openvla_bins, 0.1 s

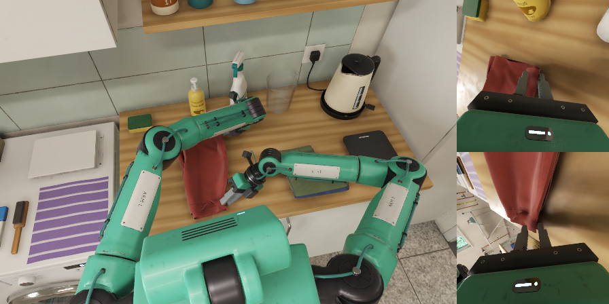R -4 164 1044, -64 64 43, 66 16 73, 22. L -32 -73 1201, -55 32 77, 81 0 58, 22. Base. Camera 1871, -2 -56 -83

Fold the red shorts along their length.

134 123 125 129 129 128 51 132 125 122 128 129 125 51 128 128 128
